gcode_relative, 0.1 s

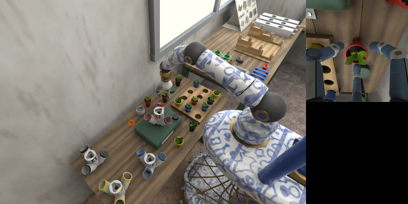R 605 -102 68, -1 0 -100, 90 -43 0, 60, tips 0 -38 147, 33 19 147, -33 19 147. Base. Camera 104 555 980, 44 -47 -77, -75 -66 -3

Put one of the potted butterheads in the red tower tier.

G91 G1 X0.0 Y0.0 Z0.0 A0.0 B0.0 C0.0 S60.2
